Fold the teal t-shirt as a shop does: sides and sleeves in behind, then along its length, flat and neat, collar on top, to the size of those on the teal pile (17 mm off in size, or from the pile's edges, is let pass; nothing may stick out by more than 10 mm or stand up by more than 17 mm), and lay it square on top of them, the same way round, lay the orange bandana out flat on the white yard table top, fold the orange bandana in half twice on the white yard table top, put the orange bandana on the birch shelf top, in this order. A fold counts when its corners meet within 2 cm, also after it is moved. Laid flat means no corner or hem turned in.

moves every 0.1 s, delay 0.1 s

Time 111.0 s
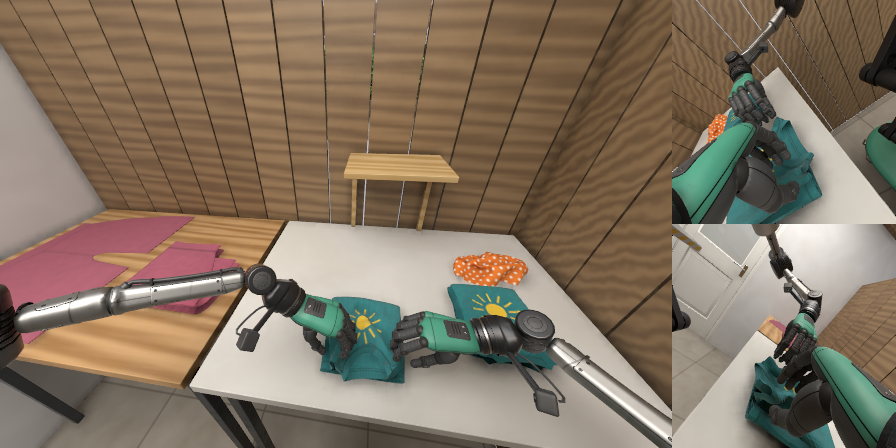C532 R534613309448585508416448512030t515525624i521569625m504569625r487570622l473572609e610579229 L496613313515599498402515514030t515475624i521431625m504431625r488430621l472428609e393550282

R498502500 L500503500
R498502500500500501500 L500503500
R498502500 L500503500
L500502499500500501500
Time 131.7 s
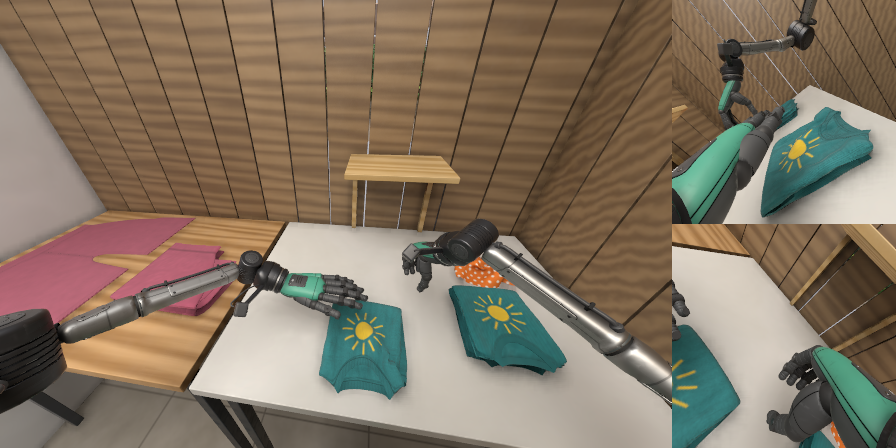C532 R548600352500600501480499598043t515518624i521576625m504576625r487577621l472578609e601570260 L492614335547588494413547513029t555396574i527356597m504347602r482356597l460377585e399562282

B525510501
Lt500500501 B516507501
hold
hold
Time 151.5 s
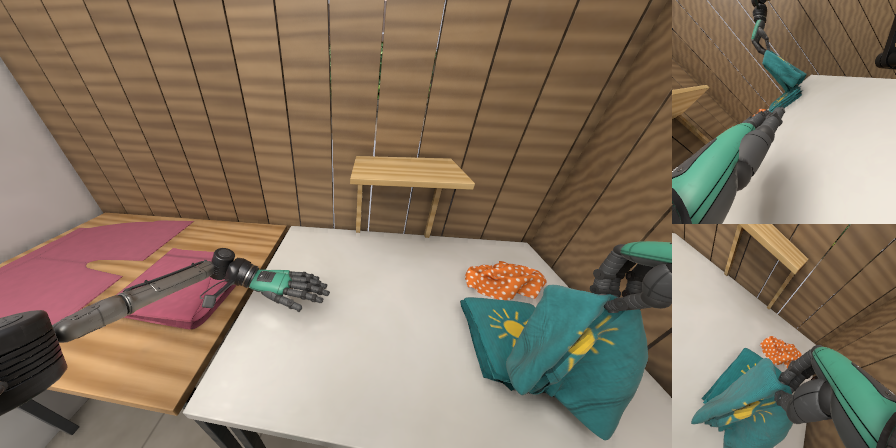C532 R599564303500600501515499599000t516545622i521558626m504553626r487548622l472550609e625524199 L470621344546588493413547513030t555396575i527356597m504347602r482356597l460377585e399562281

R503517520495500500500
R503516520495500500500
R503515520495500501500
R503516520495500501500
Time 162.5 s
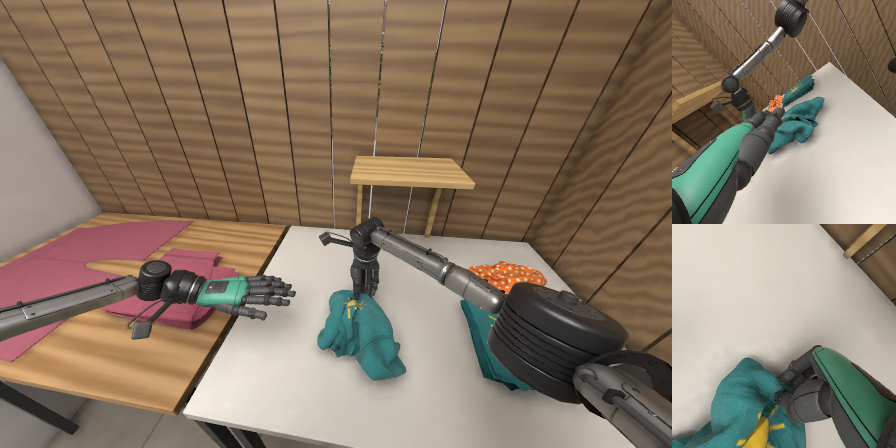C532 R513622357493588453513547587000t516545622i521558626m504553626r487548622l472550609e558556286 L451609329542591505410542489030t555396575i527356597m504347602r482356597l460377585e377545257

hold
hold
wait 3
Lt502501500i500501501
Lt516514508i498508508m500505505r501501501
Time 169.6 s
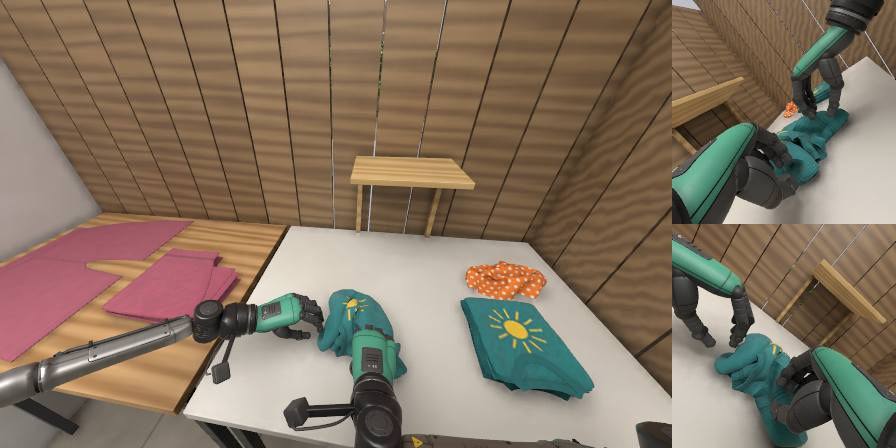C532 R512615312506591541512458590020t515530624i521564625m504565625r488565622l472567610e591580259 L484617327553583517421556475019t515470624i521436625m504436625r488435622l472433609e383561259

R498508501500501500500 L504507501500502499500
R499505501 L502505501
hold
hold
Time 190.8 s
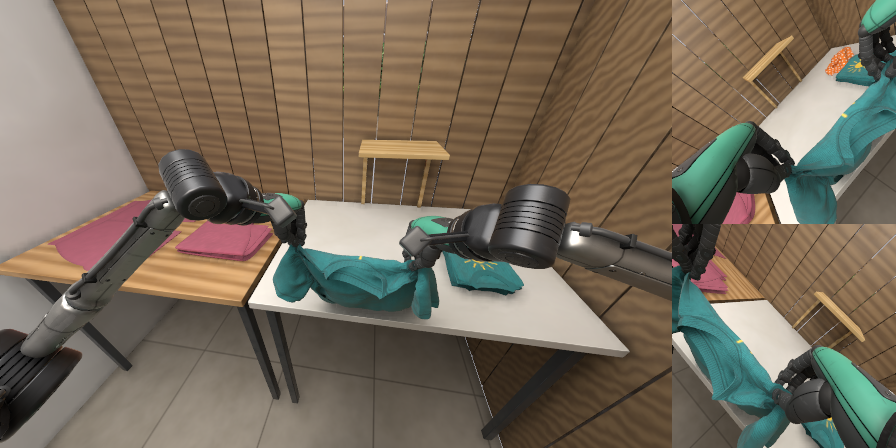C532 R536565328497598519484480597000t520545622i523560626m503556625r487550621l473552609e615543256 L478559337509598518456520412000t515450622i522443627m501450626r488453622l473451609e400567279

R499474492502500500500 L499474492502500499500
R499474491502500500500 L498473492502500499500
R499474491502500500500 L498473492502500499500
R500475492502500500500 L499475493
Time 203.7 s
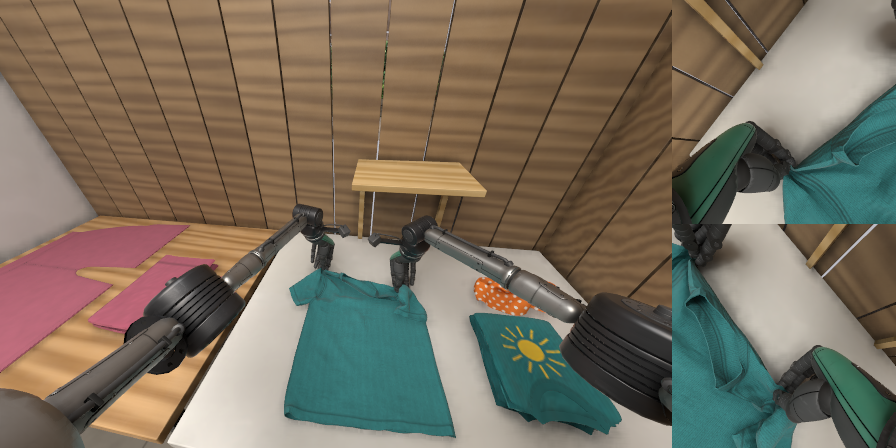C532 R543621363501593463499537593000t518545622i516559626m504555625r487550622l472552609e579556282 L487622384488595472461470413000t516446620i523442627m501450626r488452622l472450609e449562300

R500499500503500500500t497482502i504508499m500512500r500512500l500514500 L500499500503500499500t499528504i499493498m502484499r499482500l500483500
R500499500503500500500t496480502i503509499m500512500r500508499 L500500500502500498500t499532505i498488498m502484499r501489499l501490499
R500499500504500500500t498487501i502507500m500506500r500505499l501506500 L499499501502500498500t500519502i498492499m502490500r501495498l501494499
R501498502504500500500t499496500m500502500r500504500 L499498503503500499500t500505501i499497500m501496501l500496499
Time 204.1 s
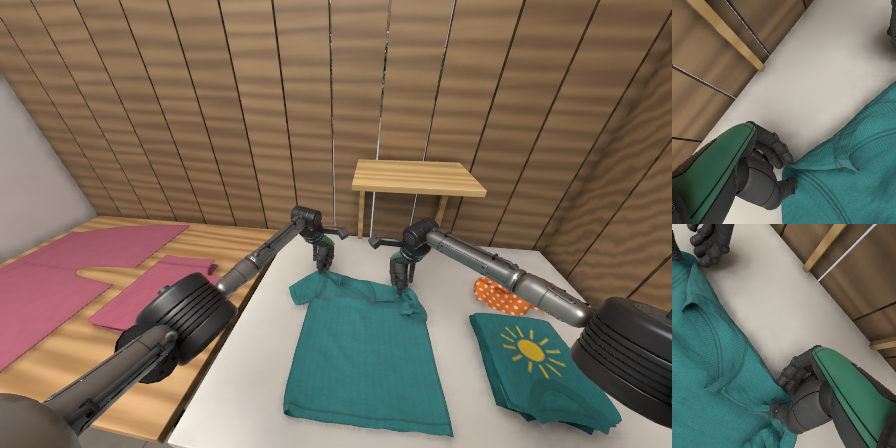C532 R543621363501595468499532595025t515527624i521567625m504567625r487564621l472567609e581557281 L486622384490596476461474412025t515474624i522433625m504434625r487434622l472433610e446564299

R501496504503500500500i500500501m500499500 L500497504503500499500t500498500m500500501l500497500
R503494506503500500500 L500495505503500499500m500501500
R504492506504499501500 L499493506503500499500
R504489504507497501500 L498492504504501498500
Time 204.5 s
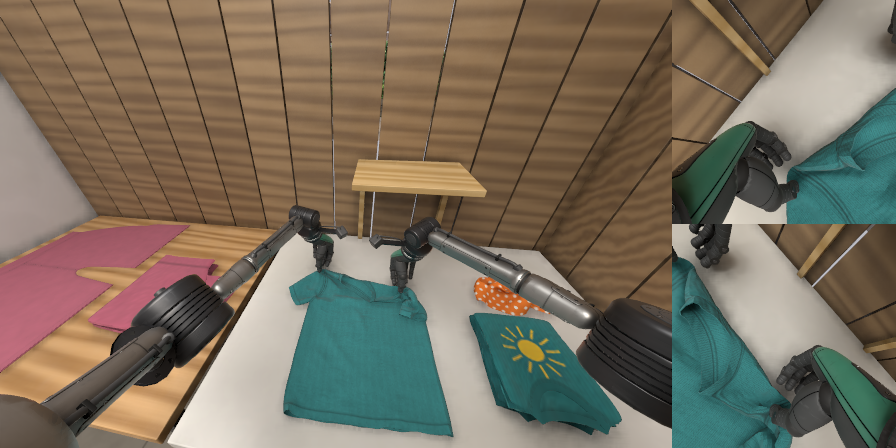C532 R544620365501596472498528596027t515526624i521568626m504567625r487567622l472570610e582557280 L486621386491598480460478411027t515474624i521432625m504432625r487432621l472430609e445565298

R504487501509495501500 L498489501506503496500
R503484499511493501500 L497487498508504496500
R503481498512492502500e525495487 L497483497509504495500
R503480498512492502500 L498482497508504496500
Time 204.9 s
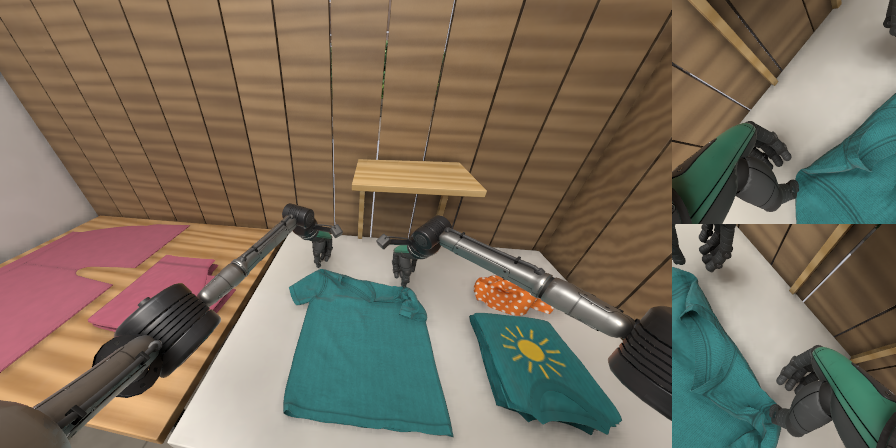C532 R545614366501599485491515598027t515526624i521568626m504567625r487568622l472570610e589556277 L486616387495599489456488411026t515474624i521433625m504433625r487432621l472430609e439568297

R503481498510494501500 L498483497507503496500
R502485499507495501500 L499487497505503497500
R502488499505496501500 L498490497504502498500
hold
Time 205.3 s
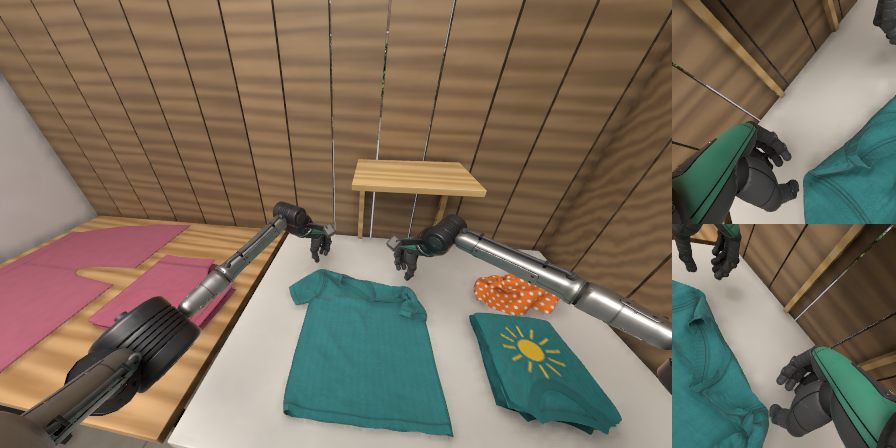C532 R546607366500600498482502598027t515526624i521568626m504567625r487568622l472570610e597554272 L485610386499600499452498412026t515474624i521433625m504433625r487432621l472430609e432572294

hold
hold
R499499498501502500500t500501500i500498499m500498500r500498500l500498500
R499499496501505500500t501502500i500497499m500499500
R499500493501508499500t501509499i500494499m500498500 L500499500
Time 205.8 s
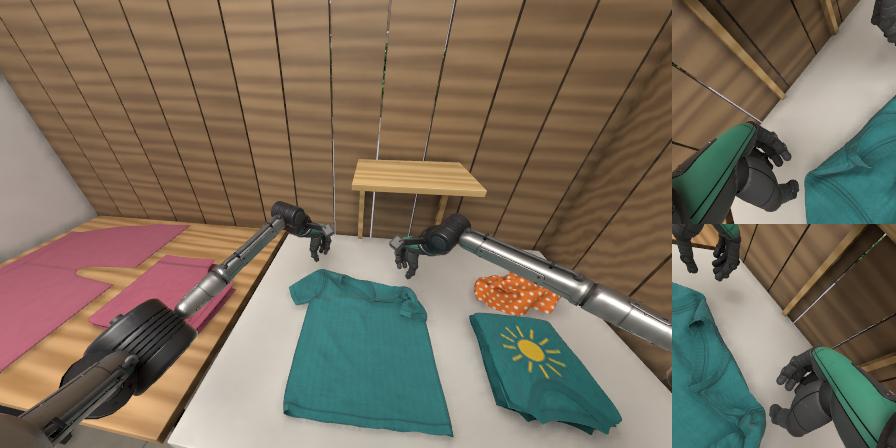C532 R547606366500600500482500598026t515526624i521567625m504567625r487567622l472569610e598554271 L485609386500600500451500413026t515474624i521433625m504433625r487432621l472430609e430572293

R499500491502510499500t501500500i500501500m499500500
R498501489502513498500t501506499i500498500m500497500
R497501488502516498500t500497501i500502501m500500501
R496502487503518498500m501500500
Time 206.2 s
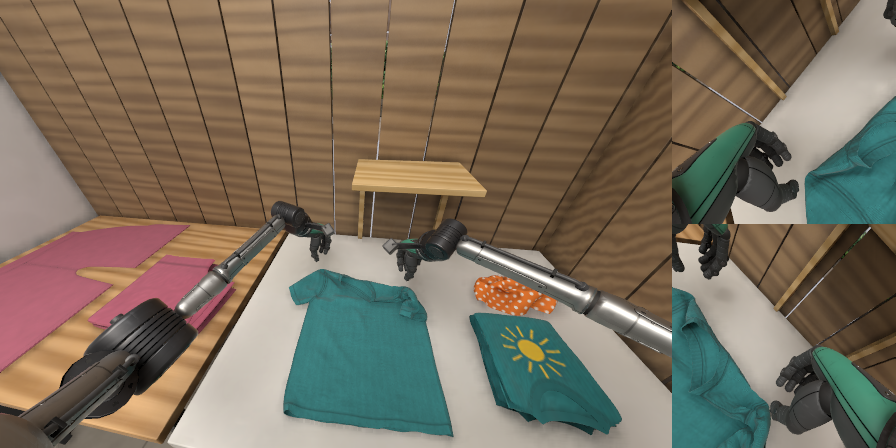C532 R546606363501600503495498600020t516530624i521565625m504565625r487566622l472568610e599555270 L485609386500600500451500413026t515474624i521433625m504433625r487432621l472430609e431572293

R496502486504519498500t499497501m500501500
R497503485504519498500
R497503486503519498500e493504504
R497503487503520498500
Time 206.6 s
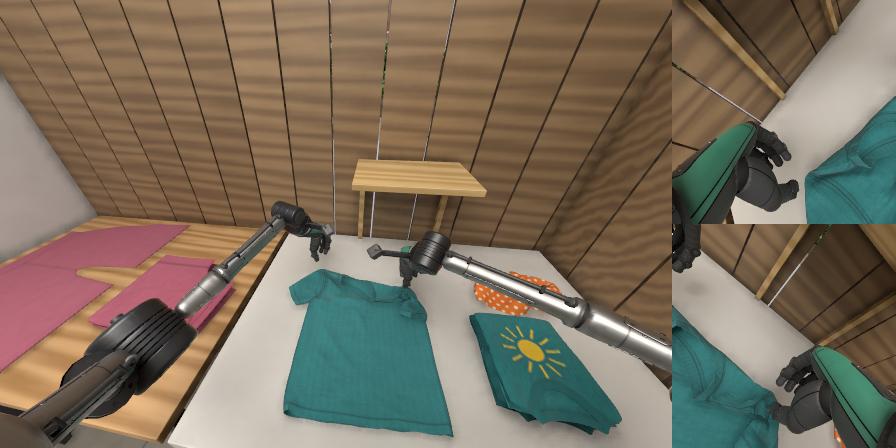C532 R545607357505600507521492597022t515528624i521565626m504565625r487566622l472568610e598558269 L485609386500600500451500413026t515474624i521433625m504433625r487432621l472430609e431572293

R496503488503520498500
R496505488503520498500
R497505488503519498500
R497505489503519498500
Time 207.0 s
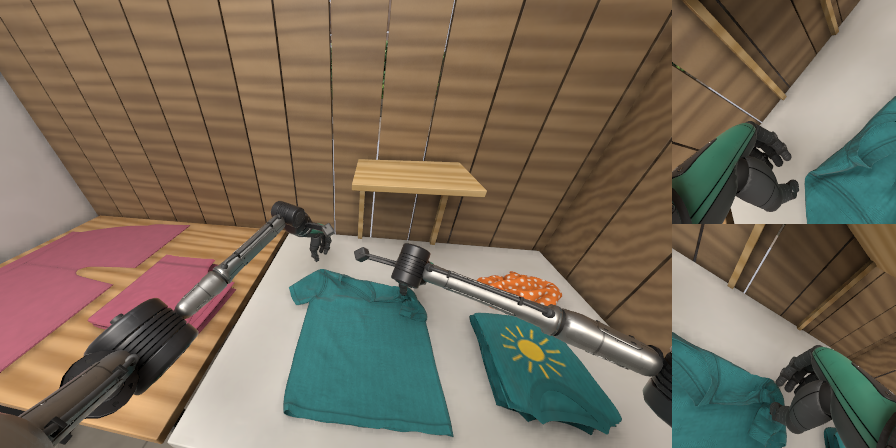C532 R544609352509599509547487587022t515528624i521565626m504565625r487566622l472568610e594561272 L485609386500600500451500413026t515474624i521433625m504433625r487432621l472430609e431572293

R496506490503519498500
R496508490503520498500
R497510490503520497500e480508507
R497511491503519497500
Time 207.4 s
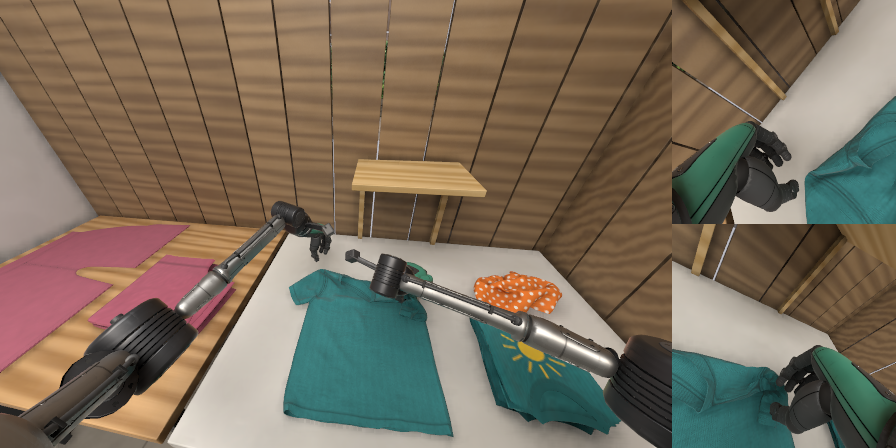C532 R543612348514598511568482571022t515528624i521565626m504565625r487566622l472568610e587565274 L485609386500600500451500413026t515474624i521433625m504433625r487432621l472430609e431572293

R497512493503517498500
R497511494503514499500
R498510495502512499500
R499508496502509499500
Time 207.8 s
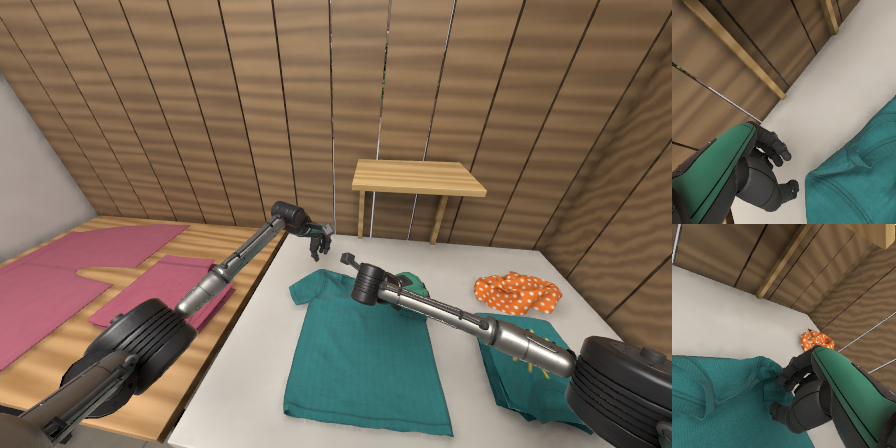C532 R542616345520597511583478552022t515528624i521565626m504565625r487566622l472568610e579569276 L485609386500600500451500413026t515474624i521433625m504433625r487432621l472430609e431572293

R499506497501507499500
hold
hold
hold
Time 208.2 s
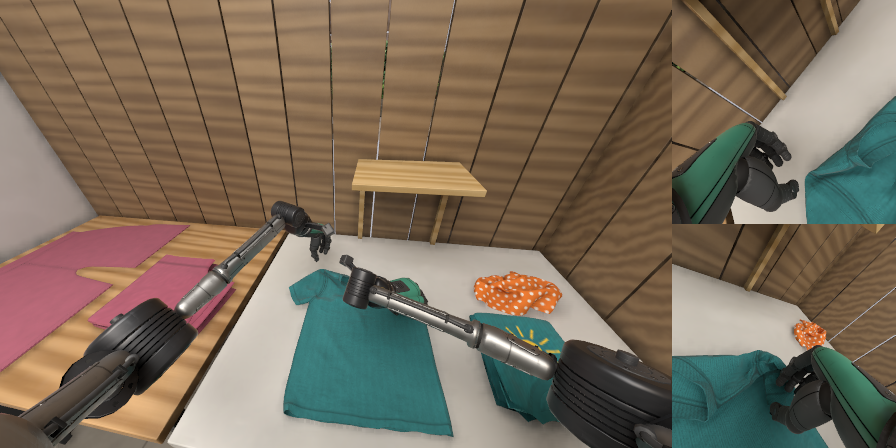C532 R541619344522597510587476543022t515528624i521565626m504565625r487566622l472568610e575571276 L485609386500600500451500413026t515474624i521433625m504433625r487432621l472430609e431572293

R500502500
R500505500
R500508500
R501509501
R501508501
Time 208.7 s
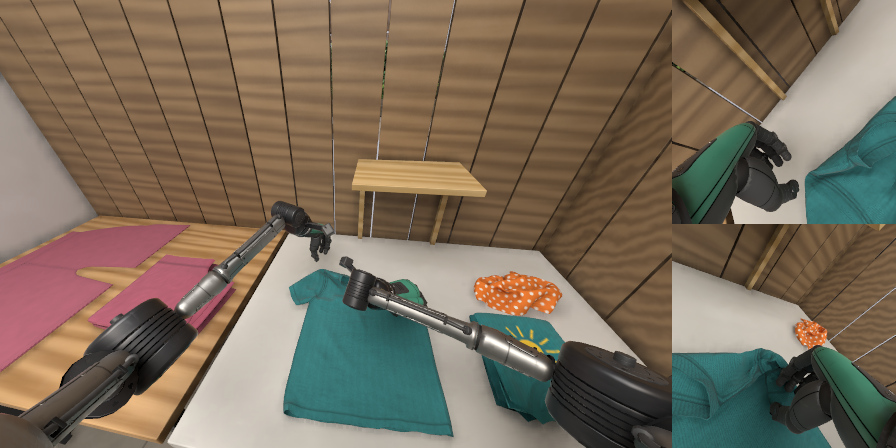C532 R542621344522597510587476543022t515528624i521565626m504565625r487566622l472568610e575571276 L485609386500600500451500413026t515474624i521433625m504433625r487432621l472430609e431572293

R501506500
hold
hold
R500500500
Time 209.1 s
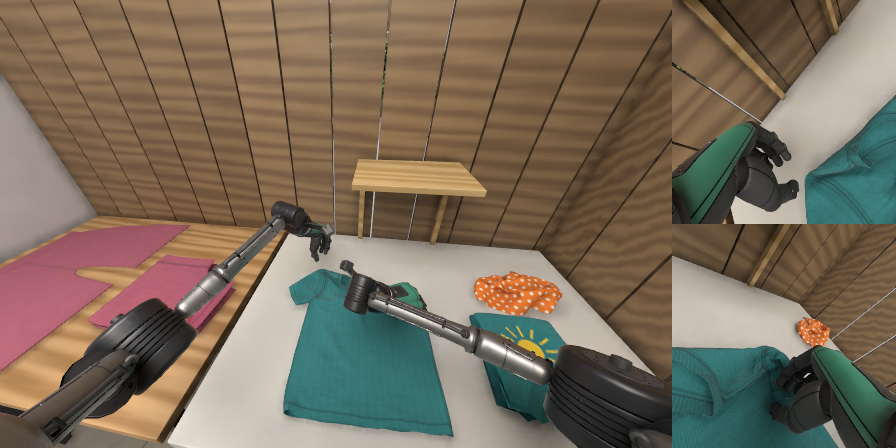C532 R542623344522597510587476543022t515528624i521565626m504565625r487566622l472568610e575572275 L485609386500600500451500413026t515474624i521433625m504433625r487432621l472430609e431572293

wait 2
R501500500t500505500i500494500m500495500r500495500l500494500
R502501500
R502501501t500505500i500494500m500495500r500495500l500494500
R502501501t500505500i500493500m500495500r500495500l500494500
R502501501t500505500i500494500m500495500r500495500l500494500
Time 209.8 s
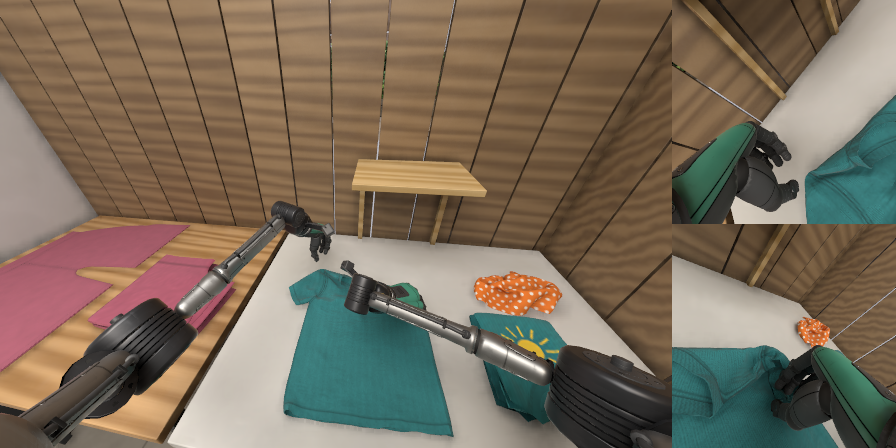C532 R542624344522597510587476543012t515533624i521560626m504561625r487561622l472562610e575572275 L485609386500600500451500413026t515474624i521433625m504433625r487432621l472430609e431572293

R502501501t500505500i500493500m500494500r500495500l500494500
R502501501t500505500i500493499m500494500r500494500l500494500
R502501500t500506500i500492498m500494500r500494500l500494500
R502501500t500507499m500494499r500494500l501494499
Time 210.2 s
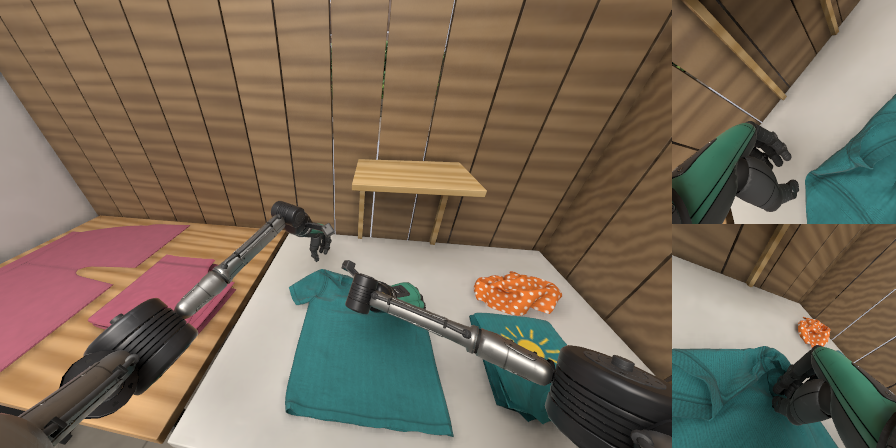C532 R543624345522597510587476543002t515537625i522553626m504555626r487555622l472554610e575572275 L485609386500600500451500413026t515474624i521433625m504433625r487432621l472430609e431572293

Rt500506499m500493499r500494500
Rt501518493i498490496m501495497
Rt504533485i497482492m501491495
Rt506543476i496476488m501489493
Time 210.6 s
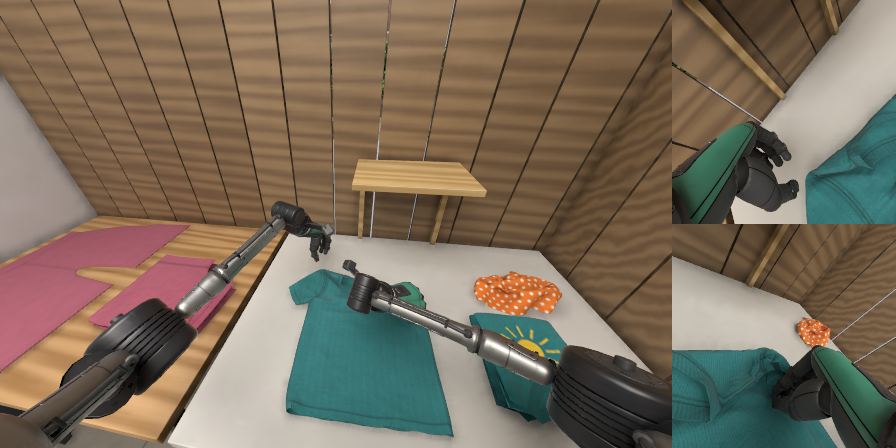C532 R544624345522597511587476543000t515538626i522551626m504551626r487547622l473549609e575572275 L485609386500600500451500413026t515474624i521433625m504433625r487432621l472430609e431572293

Rt506541477
hold
Rt507532481
hold
R500499500
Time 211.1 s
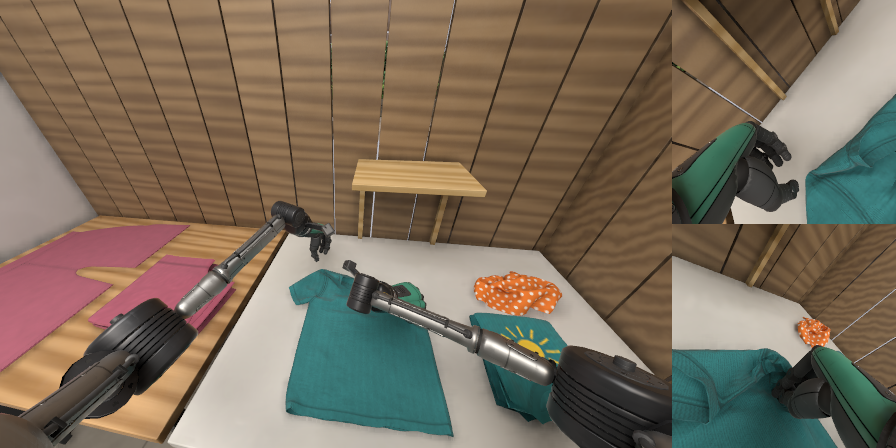C532 R544624345522597510587476543000t513549622i522547625m501551625r487546622l473549609e575572275 L485609386500600500451500413026t515474624i521433625m504433625r487432621l472430609e431572293

R500495500500500501500
R502489500499500503500e506493502
R504485501498500504500
R506483503498500504500m504489494
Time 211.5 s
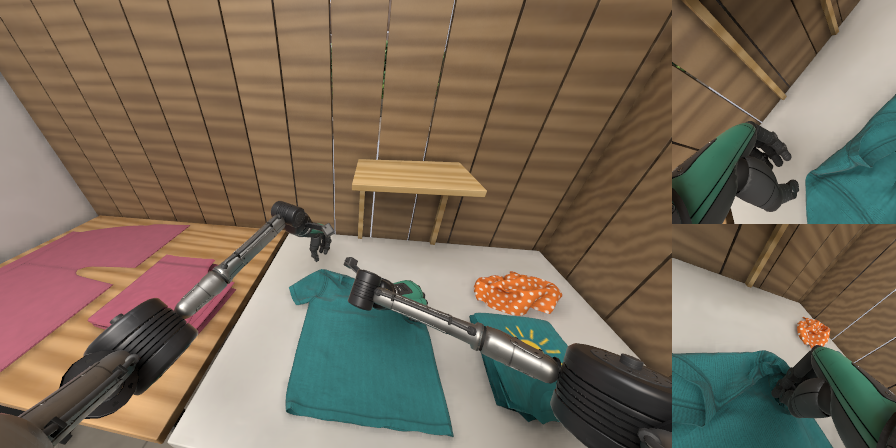C532 R544621345520598510588478543000t513550622i522547625m501551625r487546622l473549609e576571275 L485609386500600500451500413026t515474624i521433625m504433625r487432621l472430609e431572293

R509484503498500504500m504488494
R512484505498500505500
R516485506498500505500
R516488507498500504500
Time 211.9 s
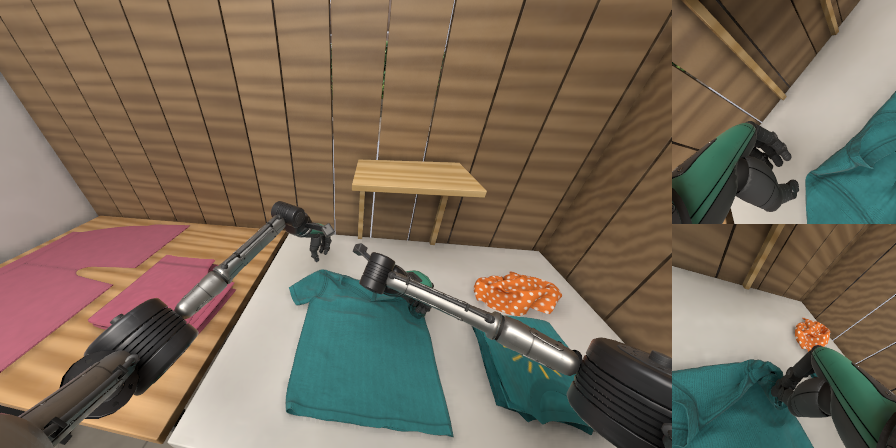C532 R548615347513599507589485544000t516551622i523548625m507553627r487546622l473549609e581568275 L485609386500600500451500413026t515474624i521433625m504433625r487432621l472430609e431572293

R515491506498500503500
R510495504
hold
R501499500
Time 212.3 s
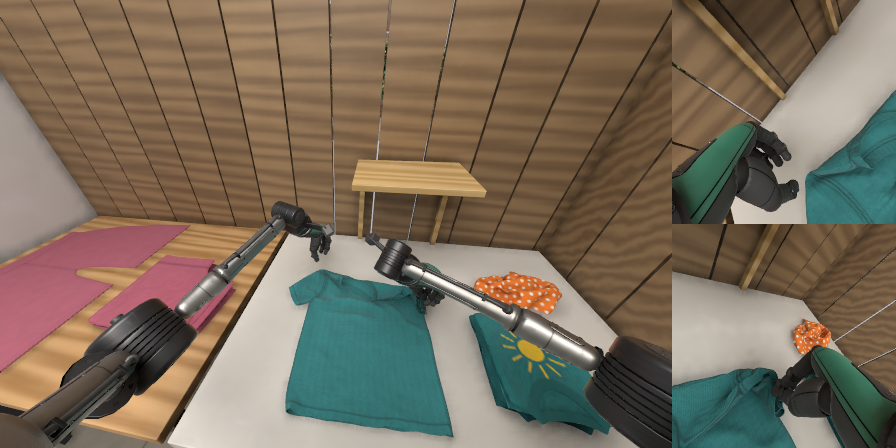C532 R553612349510599504589489544000t516551622i523548625m507553627r487546622l473549609e585566274 L485609386500600500451500413026t515474624i521433625m504433625r487432621l472430609e431572293

hold
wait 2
R504500501499500502500 L502499497t500499500i500501500r500502500l500502500
R509500503498500504500 L504498494501499499500t500493498i500504499m500502499
R516500505497501506500 L507497490t500498500i500501500m500501500
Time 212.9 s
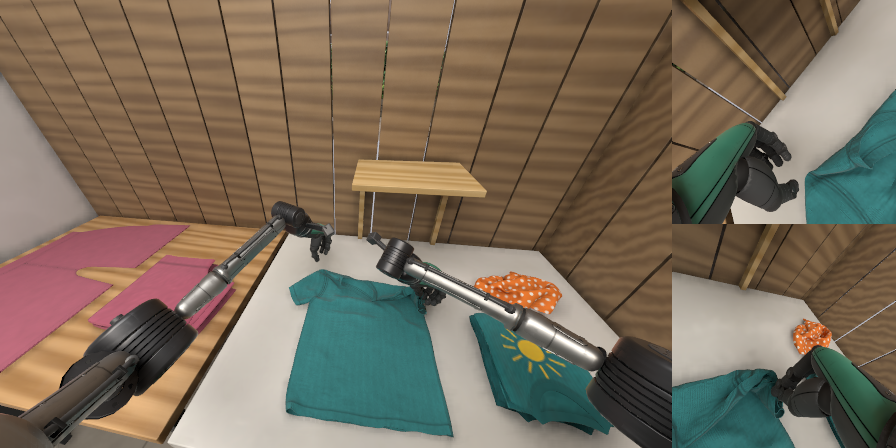C532 R554612349508600504589491544000t516551622i523548625m507553627r487546622l473549609e585566274 L485609385500600500451500413025t515473624i521433625m504433625r487433621l472431609e431572293

R519500506497501507500 L510496487502499499500t501493498i500504499m500502499
R520500507497500508500 L513496483502499499500t501489497i500506498m500503499
R519500506497500508500 L515496481502499499500t500501500i500501500m500500501
R519499506496500508500 L516497480502499498500t500499500i500501500m500501500
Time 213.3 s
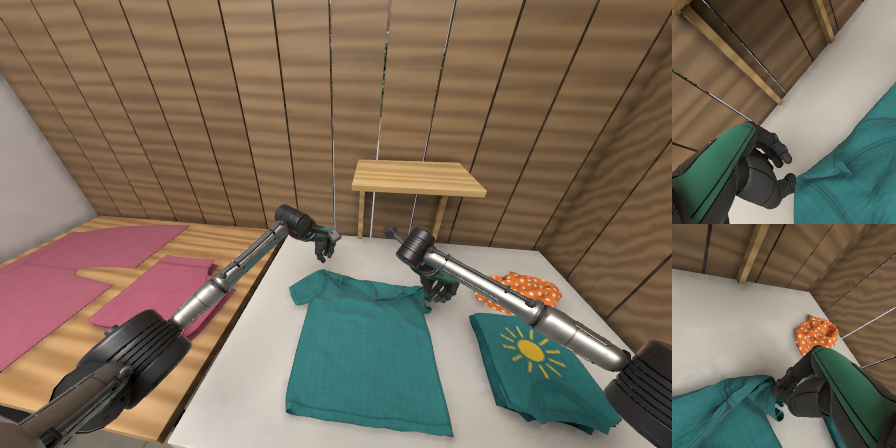C532 R561612351498600499590502544000t516551622i523548625m507553627r487546622l473549609e589565272 L490607380501600503453503412011t516463622i521439624m504436624r487434621l472432609e429575290

R518499507496500507500e509493498 L517497481503498498500t499508503i500496502m500499501
R518500507497500507500 L518499481503498499500i500497501e497507494
R517501507497500507500 L519499482503499499500
R518502507497500507500 L519500483502499499500t500502500
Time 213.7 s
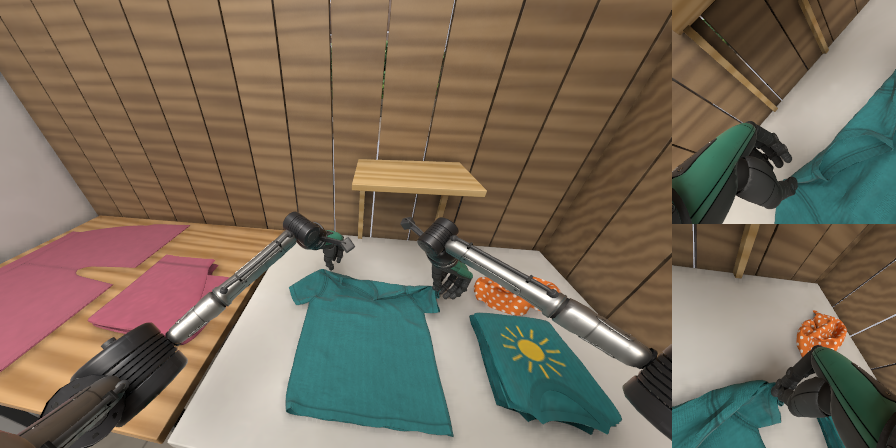C532 R567612354488599494589513543000t516551622i523548625m507553627r487546622l473549609e592563271 L497606373503600507455508411021t515471624i521435625m504435625r487434621l472432609e427579287

R517504506497500506500 L519502483502499498500
R516507506497500506500 L520504484503498498500
R515510506497500506500 L520504485503498498500
R515512506498500506500 L520506485503499499500
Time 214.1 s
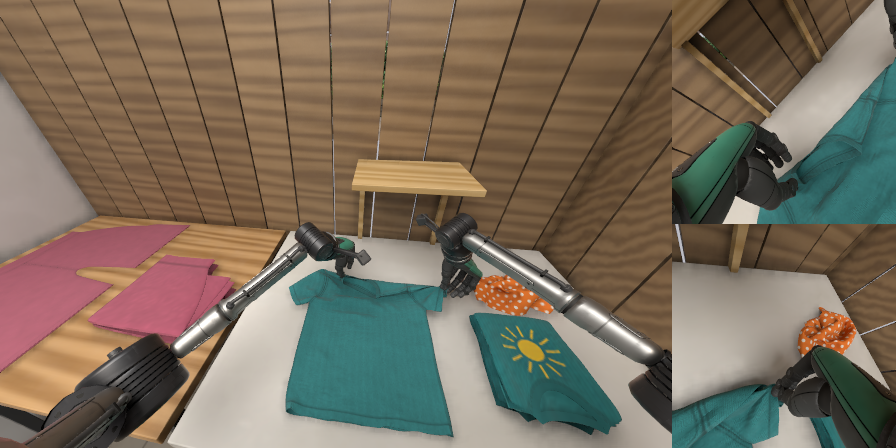C532 R574614356479597489587523543000t516551622i523548625m507553627r487546622l473549609e594562271 L505607366505599511457512410022t515472624i521435626m504434625r487434621l472432609e428582285

R515512506498500505500 L520507486502499499500
R513511505498500505500 L518507488502499499500
R510509505498500504500 L515506490502499499500
R508508503499501503500 L512505492502499499500
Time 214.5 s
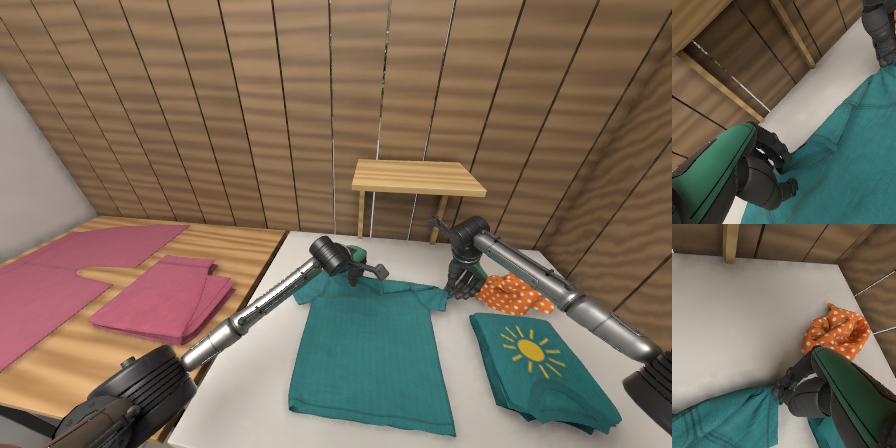C532 R579619359472595486585532542000t516551622i523548625m507553627r487546622l473549609e593563271 L512610361506599514459516410022t515472624i521435626m504434625r487434621l472432609e432585282

R505505503499500502500 L509504495
R502503501
R501500501500500500500 L502500499
hold
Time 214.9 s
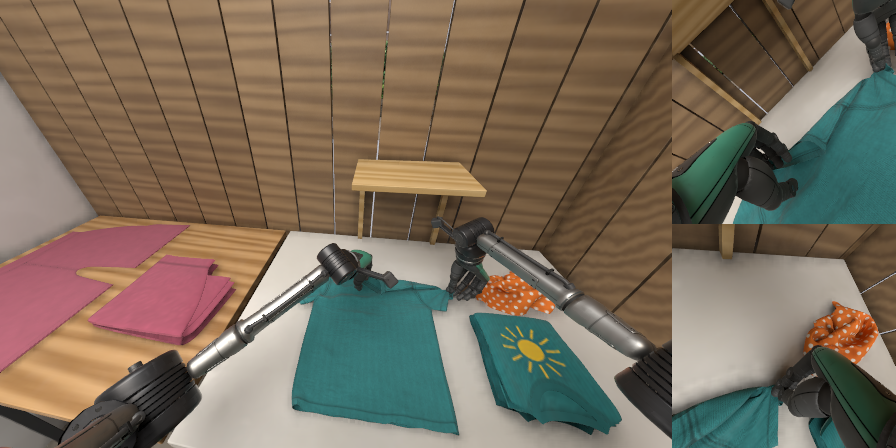C532 R581621360469594485584534541000t516551622i523548625m507553627r487546622l473549609e591563272 L515611360507599516460517410022t515472624i521435626m504434625r487434621l472432609e434587281

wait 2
L503500500
L507501501
L513502502501499499500
L516503503502499499500
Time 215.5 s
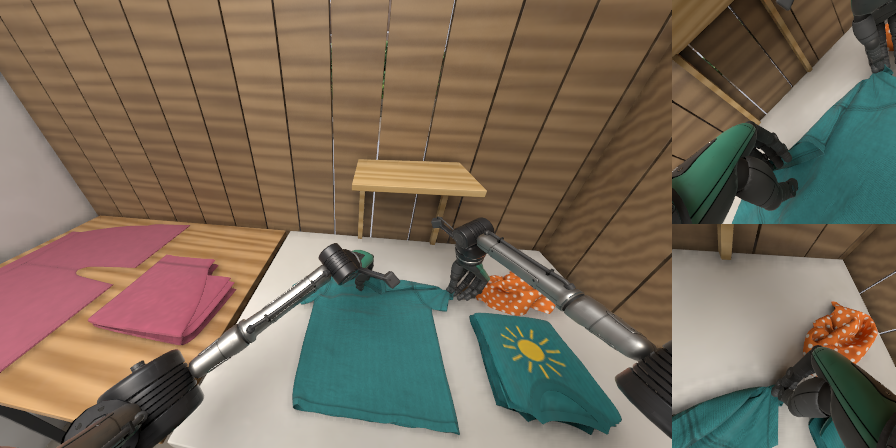C532 R581621360470594485585534541000t516551622i523548625m507553627r487546622l473549609e591563272 L517612360507599516460517410022t515472624i521435626m504434625r487434621l472432609e435587281

L517505502502499499500
L516507502502498500500
L515509502
L513510503502499499500
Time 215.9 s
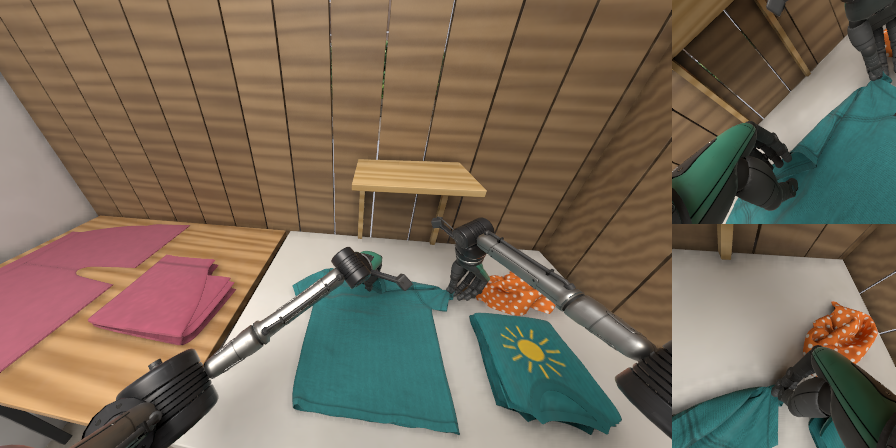C532 R581621360470594485585534541000t516551622i523548625m507553627r487546622l473549609e591563272 L523614361508598518462520410022t515472624i521435626m504434625r487434621l472432609e441587282

L509511503502499499500
L507512502502499499500
L505513502502498499500
L504515502
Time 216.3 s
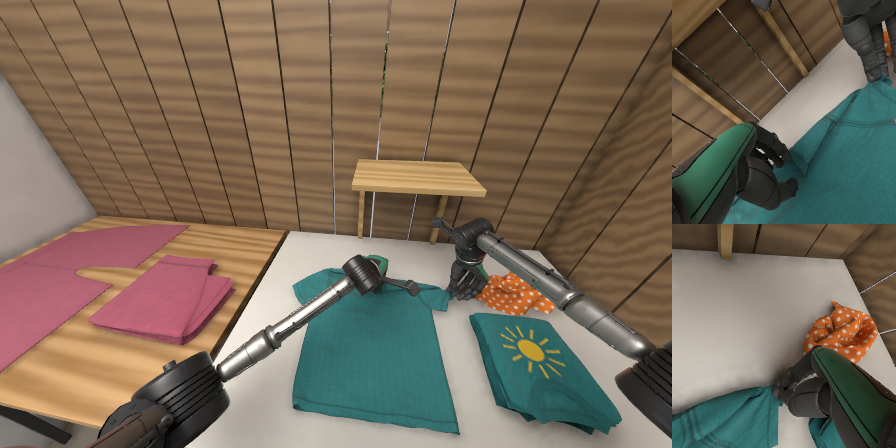C532 R581621360470594485585534541000t516551622i523548625m507553627r487546622l473549609e591563272 L527618362508598520463522410022t515472624i521435626m504434625r487434621l472432609e445588281

L503513501501499500500
L501509501
L500504500501500500500
hold
